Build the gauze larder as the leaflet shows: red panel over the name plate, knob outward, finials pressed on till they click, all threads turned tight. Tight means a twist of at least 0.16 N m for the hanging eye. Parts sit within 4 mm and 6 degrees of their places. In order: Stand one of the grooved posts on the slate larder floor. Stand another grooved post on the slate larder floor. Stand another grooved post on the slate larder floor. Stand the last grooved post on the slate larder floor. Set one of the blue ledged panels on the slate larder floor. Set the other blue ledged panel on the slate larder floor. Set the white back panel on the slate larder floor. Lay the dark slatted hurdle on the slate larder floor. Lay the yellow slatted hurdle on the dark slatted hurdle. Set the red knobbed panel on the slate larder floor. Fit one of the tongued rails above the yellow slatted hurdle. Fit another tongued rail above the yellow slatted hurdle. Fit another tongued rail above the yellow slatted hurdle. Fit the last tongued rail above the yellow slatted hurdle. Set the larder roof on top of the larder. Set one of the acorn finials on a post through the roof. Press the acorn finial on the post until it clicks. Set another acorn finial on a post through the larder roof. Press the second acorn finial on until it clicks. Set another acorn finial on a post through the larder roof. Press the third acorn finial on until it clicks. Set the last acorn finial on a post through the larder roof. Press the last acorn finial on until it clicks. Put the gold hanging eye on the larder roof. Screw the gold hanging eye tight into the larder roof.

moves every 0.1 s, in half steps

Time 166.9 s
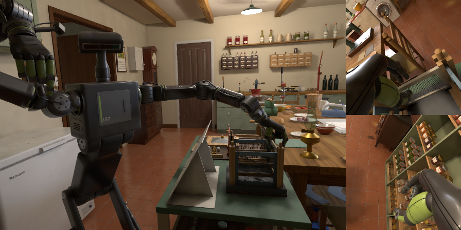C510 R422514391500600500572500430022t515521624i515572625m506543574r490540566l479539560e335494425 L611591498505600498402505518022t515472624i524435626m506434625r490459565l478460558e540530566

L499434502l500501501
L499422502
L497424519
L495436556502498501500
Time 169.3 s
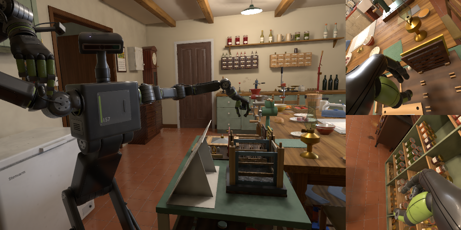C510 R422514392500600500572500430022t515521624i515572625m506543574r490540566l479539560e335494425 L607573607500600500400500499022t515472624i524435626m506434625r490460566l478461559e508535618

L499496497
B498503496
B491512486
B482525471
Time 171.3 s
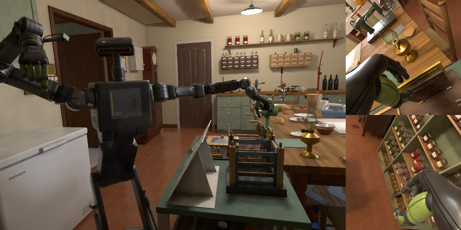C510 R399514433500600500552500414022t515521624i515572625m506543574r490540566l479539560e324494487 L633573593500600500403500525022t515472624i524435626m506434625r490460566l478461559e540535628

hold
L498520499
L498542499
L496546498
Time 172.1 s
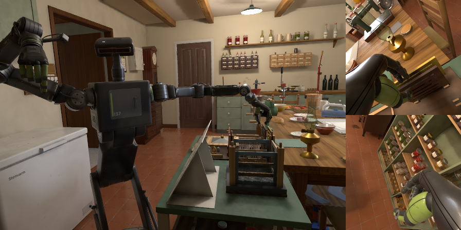C510 R399514432500600500552500414022t515521624i515572625m506543574r490540566l479539560e324494487 L633583592500600500403500525022t515472624i524435626m506434625r490460566l478461559e539536629

hold
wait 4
L502518496501500503500
L507540495501502507500
L506546497502502505500
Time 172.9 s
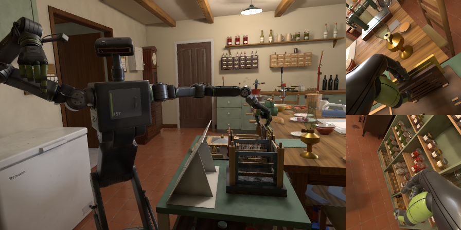C510 R398514432500600500552500414022t515521624i515572625m506543574r490540566l479539560e324494487 L633587592497600500403497525022t515472624i524435626m506434625r490460566l478461559e541535627

L502538496
L498522499
hold
hold
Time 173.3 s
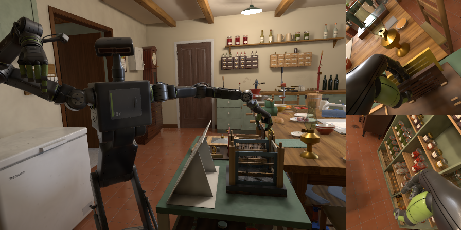C510 R399514432500600500552500414022t515521624i515572625m506543574r490540566l479539560e324494487 L634593592497600501403496526022t515472624i524435626m506434625r490460566l478461559e542535626

hold
hold
hold
Lt500496500i500506500m500504500
hold
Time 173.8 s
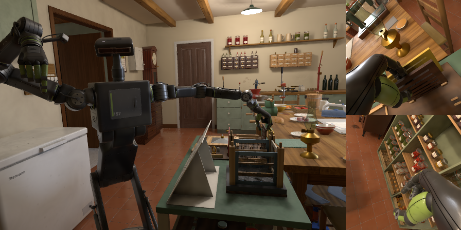C510 R399514432500600500552500414022t515521624i515572625m506543574r490540566l479539560e324494487 L634593592497600501403497526018t515470624i524438626m506436625r490460566l478461559e542535626

Lt500496500i500506499m501505500
Lt500496500i500507499m501505500
Lm500505500
Lt500496500i500504500m500505500
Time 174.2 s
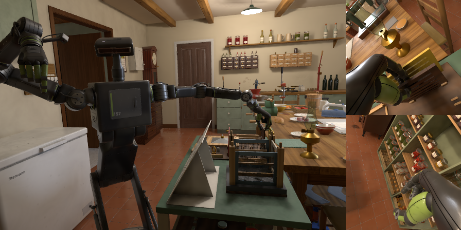C510 R399514432500600500552500414022t515521624i515572625m506543574r490540566l479539560e324494487 L634593592497600501403497526008t515466624i524445625m507442625r490460566l478461559e542535626

Lt500496500i500504500m500505500
Lt500496500i500504500m500505500
Lt499500500i500501500m500503500
Lt500495498i499502499m500501499
Lt501490497i498503498m499502498r500500497l501499498
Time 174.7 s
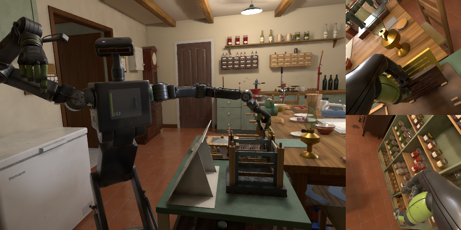C510 R399514432500600500552500414022t515521624i515572625m506543574r490540566l479539560e324494487 L634593592497600501403497526004t515465625i524447626m507446626r490460566l478461559e542535626

Lt501487496i498505498m499503498
Lm499504498r500500497l501499497
Li499506498m500505498r500500497
Li499507498r500500497l500500498
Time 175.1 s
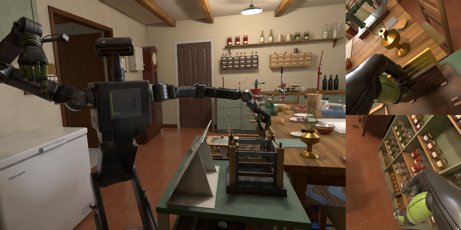C510 R399514432500600500552500414022t515521624i515572625m506543574r490540566l479539560e324494487 L634593592497600501403497526002t515463624i523446625m506446625r490460562l479460556e542535626

Lr500500497l500500498
Lr500500497l500500498
L498484499
L498462499r500499497l500499498
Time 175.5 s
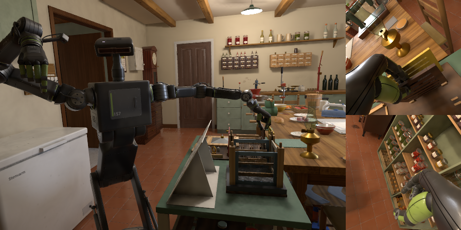C510 R399514432500600500552500414022t515521624i515572625m506543574r490540566l479539560e324494487 L634592592497600501403497526002t515463624i524447626m506446625r490460559l479460554e542535626

L489446492501508503500
L475444480502524505500
L458444464504544509500r499499499l500499498
L443444454507560513500
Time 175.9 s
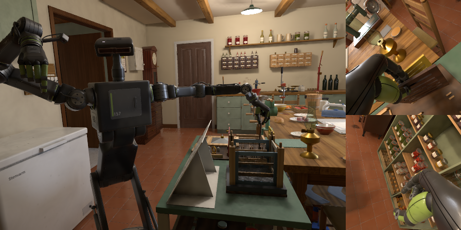C510 R399514432500600500552500414022t515521624i515572625m506543574r490540566l479539560e324494487 L629581588494600503409493542002t515463624i524447626m506446625r490459557l478459552e541535627

L432442446509568514500
L429440442509572514500r500498499
L427440441511574513500
R498500499 L426440438515576510500
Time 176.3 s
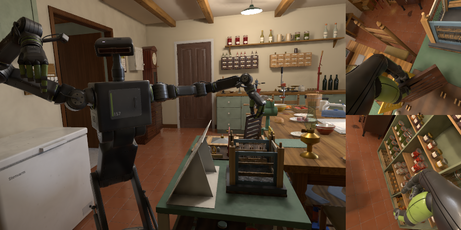C510 R399514432500600500552500414022t515521624i515572625m506543574r490540566l479539560e324494487 L614569577489598515443482580002t515463624i524447626m506446625r490457556l478458551e543533625

L429440437516574508500
L433438435514574507500
L438440433516574504500
L442440431517574502500
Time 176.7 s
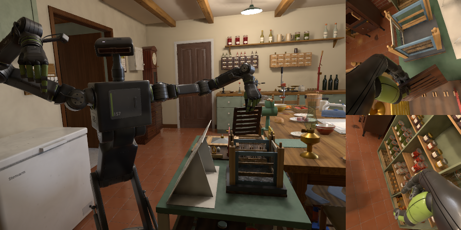C510 R399514432500600500552500414022t515521624i515572625m506543574r490540566l479539560e324494487 L601557565499595530493470595002t515463624i524447626m506446625r490457556l478458551e548530616

L448440427518574500500
L452440425517574498500e529464425
L457442423516572495500e524458425
L464440422515572492500e520454420
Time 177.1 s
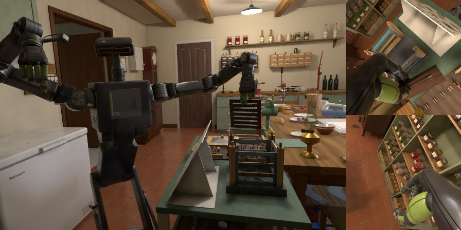C510 R399514432500600500552500414022t515521624i515572625m506543574r490540566l479539560e324494487 L591544549520591537541458581002t515463624i524447626m506446625r490457556l478458551e554523601

L470444421514572491500e512446422
L474442421512572490500e501434426
L478440418509572487500e494430426
L482440418507572486500e487432427
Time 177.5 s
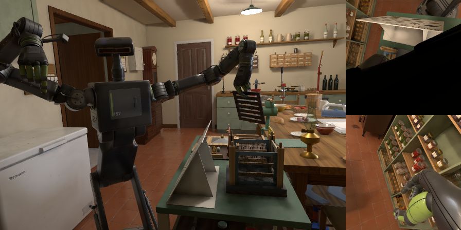C510 R399514432500600500552500414022t515521624i515572625m506543574r490540566l479539560e324494487 L587534534542586530570448550002t515463624i524447626m506446625r490457556l478458551e555510585

L485444417506572485500e480432431
L487448418504574484500e474436439
L488476424501570485500e480458456
L490522429499566486500e495492475
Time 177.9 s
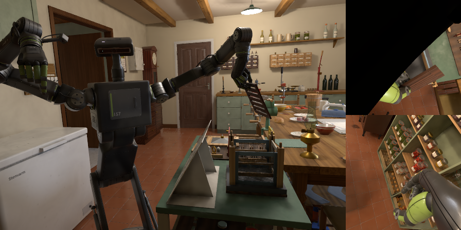C510 R399514432500600500552500414022t515521624i515572625m506543574r490540566l479539560e324494487 L585523512563578501578437502002t515463624i524447626m506446625r490457556l478458551e551498572

L493568449499552488500e509520496
L498598474499528493500
L501598494498510499500
L501578503
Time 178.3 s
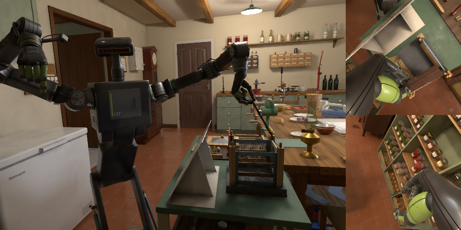C510 R399514432500600500552500414022t515521624i515572625m506543574r490540566l479539560e324494487 L584538504565574486573433483002t515463624i524447626m506446625r490457556l478458551e554504573

L498546504
L496516503
hold
hold
